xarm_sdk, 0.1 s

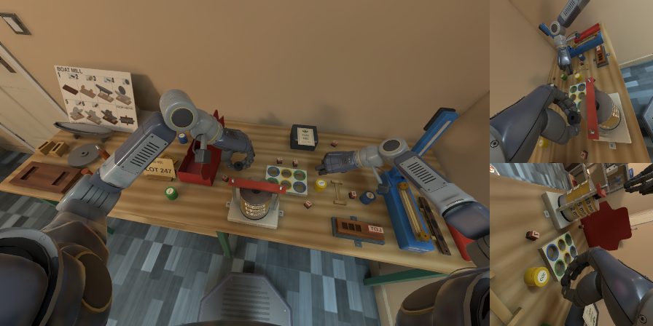R 550 -278 109, 44 8 -90, -18 98 0, 19, tips 16 28 124, 24 63 125, 7 62 124, -10 43 55, -22 42 51. L 429 50 273, 0 0 -100, -34 94 0, 19, tips 14 -29 124, 23 -64 125, 6 -62 125, -10 -43 56, -22 -42 51. Base. Camera 107 6 713, 60 5 -80, 8 -100 0
right.set_servo_cartesian([549.8, -278.3, 109.2, 179.8, 26.5, -169.9])
right.set_gripper_position(167)
right.move_thumb(15.8, 28.3, 124.0)
right.move_index(24.2, 62.6, 125.4)
right.move_middle(6.5, 61.7, 124.5)
right.move_ring(-10.0, 43.3, 55.5)
right.move_little(-21.9, 42.0, 50.9)
left.set_servo_cartesian([429.1, 49.9, 273.2, -179.9, -0.2, -160.2])
left.set_gripper_position(170)
left.move_thumb(14.1, -28.6, 124.0)
left.move_index(23.1, -63.5, 124.9)
left.move_middle(5.8, -62.3, 125.0)
left.move_ring(-9.7, -43.3, 55.7)
left.move_little(-21.9, -41.5, 51.0)
base.move(0.0, 0.0, 0.0)

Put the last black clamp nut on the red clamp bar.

right.set_servo_cartesian([549.8, -277.3, 109.5, 179.8, 26.4, -169.9])
right.set_gripper_position(29)
right.move_thumb(18.6, 45.9, 118.7)
right.move_index(21.5, 50.1, 121.3)
right.move_middle(6.5, 55.6, 121.6)
right.move_ring(-10.0, 43.0, 55.6)
right.move_little(-21.5, 41.9, 50.9)
left.set_servo_cartesian([429.0, 51.2, 273.2, -179.9, -0.1, -160.2])
left.set_gripper_position(37)
left.move_thumb(16.2, -55.7, 114.0)
left.move_index(20.8, -49.2, 119.9)
left.move_middle(5.1, -48.1, 118.5)
left.move_ring(-9.8, -43.5, 55.6)
left.move_little(-21.5, -41.5, 51.2)
base.move(-6.4, 42.9, -3.7)
